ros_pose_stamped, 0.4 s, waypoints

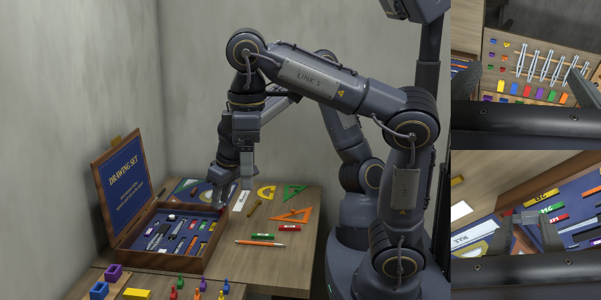R 473 -112 82, 21 -14 -97, 53 85 0, 33. L 375 322 345, 0 0 -100, 0 100 0, 110. Base. Camera 341 1212 695, 8 -94 -33, -100 -8 -3
right_pose: {position: {x: 0.4725, y: -0.1119, z: 0.0820}, orientation: {x: 0.274, y: 0.953, z: -0.037, w: 0.121}}
right_gripper: {position: 0.0329}
left_pose: {position: {x: 0.3748, y: 0.3217, z: 0.3447}, orientation: {x: 0.000, y: -1.000, z: 0.000, w: 0.001}}
left_gripper: {position: 0.1100}
base: {forward: 0.0000, left: 0.0000, turn_left: 0.000}

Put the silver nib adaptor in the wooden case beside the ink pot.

right_pose: {position: {x: 0.6317, y: -0.1105, z: 0.0729}, orientation: {x: 0.091, y: 0.987, z: -0.011, w: 0.130}}
right_gripper: {position: 0.0250}
left_pose: {position: {x: 0.3749, y: 0.3217, z: 0.3445}, orientation: {x: 0.000, y: -1.000, z: 0.000, w: 0.001}}
base: {forward: -0.0001, left: 0.0001, turn_left: 0.000}
